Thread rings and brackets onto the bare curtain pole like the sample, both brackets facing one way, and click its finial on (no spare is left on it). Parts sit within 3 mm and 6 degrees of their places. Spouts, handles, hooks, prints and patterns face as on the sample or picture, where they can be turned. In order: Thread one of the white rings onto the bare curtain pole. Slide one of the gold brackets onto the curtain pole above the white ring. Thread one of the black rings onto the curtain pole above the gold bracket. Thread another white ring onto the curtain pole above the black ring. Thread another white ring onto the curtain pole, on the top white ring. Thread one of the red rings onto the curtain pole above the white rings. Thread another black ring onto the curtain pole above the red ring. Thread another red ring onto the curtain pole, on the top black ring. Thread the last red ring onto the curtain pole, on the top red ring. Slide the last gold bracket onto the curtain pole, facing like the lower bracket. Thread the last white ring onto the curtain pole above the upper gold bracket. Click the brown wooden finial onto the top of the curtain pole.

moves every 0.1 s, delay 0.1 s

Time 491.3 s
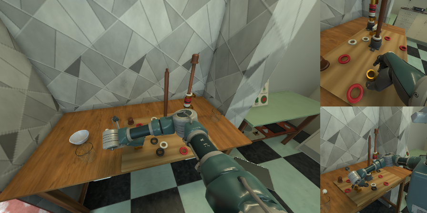C535 R467635351486589544595500530038t515511624i515582625m506544574r490540566l479540559e527577324 E475535

R499514500e494496500
R499514500i500495500e494495500
R500509499t500504500i500495500e494497500
R500504498t500504500i500495500
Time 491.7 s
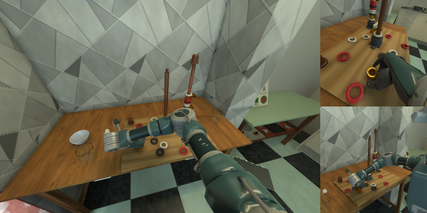C535 R467641351486589544595500530031t515515624i515577625m506544574r490540566l479540559e526576324 E475535

Ri500495500
Rt500504500i500496500
Rt500504500i500496500
Rt500504500i500496500
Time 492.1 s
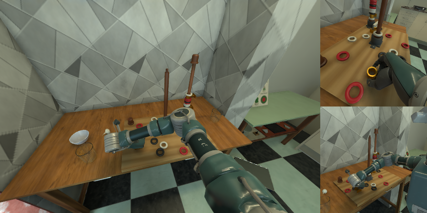C535 R467641351486589544595500530023t515520624i515571625m506544574r490540566l479540559e525576325 E475535

Rt500504500i500496500
Rt500504500i500496500
Rt500501500i499500500
Rt500505499i500495499m500500499r500500499
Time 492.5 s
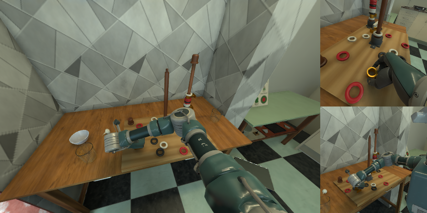C535 R467641351486589544595500530019t515523625i515569626m506544574r490540566l479540559e525576325 E475535

R499497499t501510498i501490498m500500497r500500497l500500498
R500487499500499499500t501514496i502485496l501500497e499483503
R501474499500497499500m500500497r500500497e499466505
R505460498500491500500t501515496i502485496m500500497r500500497l501501498e510455506
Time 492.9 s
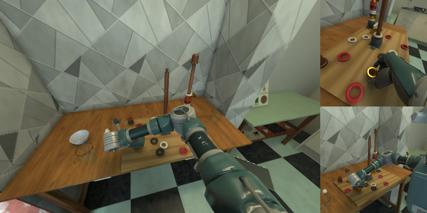C536 R467638351486589543595500531017t515524624i515568625m506544572r490540563l479540557e525573325 E475535

R510453498500486500500t501515497m500500497r500500497l500500498
R516453498500482500500m500500497r500500497l500500498
R518456499500481500500m500500497r500500497l500500498
R521459500500480500500
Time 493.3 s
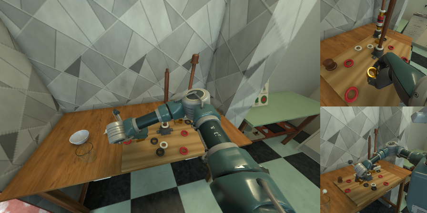C535 R473617351475589539584500554017t515524624i515567625m507544567r490540560l479540554e539552327 E475535

R523461500500480499500m500500497r500501497l500501498
R527461501500481499500
R529461502500481500500m500500497l500501498
R531460503500481500500
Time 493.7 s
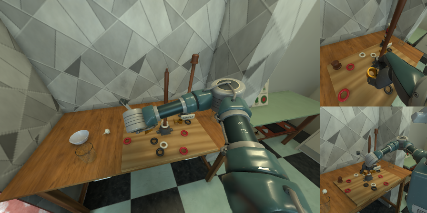C535 R482602351467589531568500573017t515524624i515567625m507544565r491541557l478541552e556545324 E475535

R533460505500481500500m500501498r499501499
R534459507500480499500
R536459509500480499500
R536458510500481500500t500514496r500502499
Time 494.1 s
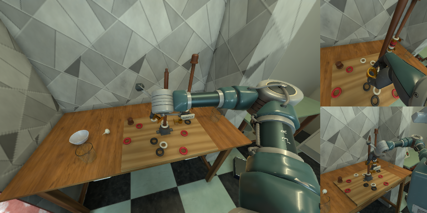C535 R497584354459589518542500591017t515524624i515567625m507545562r490541556l478541551e588542308 E475535

R536458512500481500500
R535457514501481499500
R534457516501481499500
R532457519500481499500
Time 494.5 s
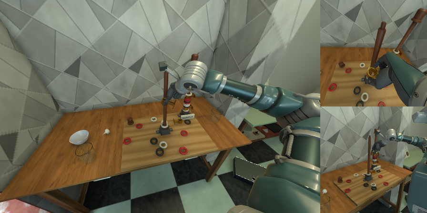C535 R512566360455589507515500599017t515524624i515567625m507545562r490543556l478541551e601546296 E475535

R530457521500481499500e506497492
R527456523500481500500e499491499
R522455525500481500500
R514456527500481499500
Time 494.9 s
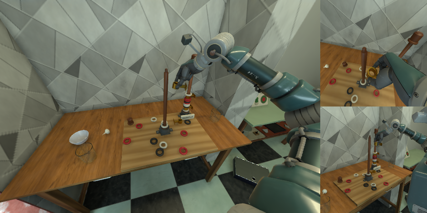C535 R523550368454589495491500600017t514524624i515567625m507545562r490543556l478541551e602545295 E475535

R506457527501481499500
R495462522501483500500
R486468515500486500500
R483478506500491499500
